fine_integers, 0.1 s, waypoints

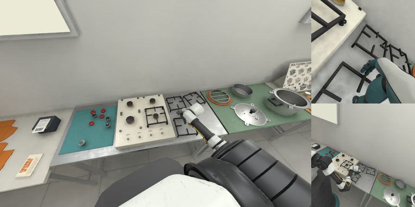R 374 -440 44, -15 5 -99, 93 -33 -16, 62, tips 15 8 125, 24 85 125, 6 85 125, -10 40 66, -22 40 59. Base. Head -26 49. Camera 60 -39 760, 59 -28 -75, -44 -90 0
37434,-44028,4394,-24564,-17411,1478,6159,1464,850,12468,2353,8486,12544,643,8532,12532,-960,4036,6558,-2167,3954,5898,0,0,0,-4506,8511

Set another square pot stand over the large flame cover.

37476,-44042,4164,-24516,-17439,1506,6167,1466,862,12470,2373,8608,12542,645,8515,12529,-966,4052,6491,-2154,3955,5909,-10,1,2,-4436,8506
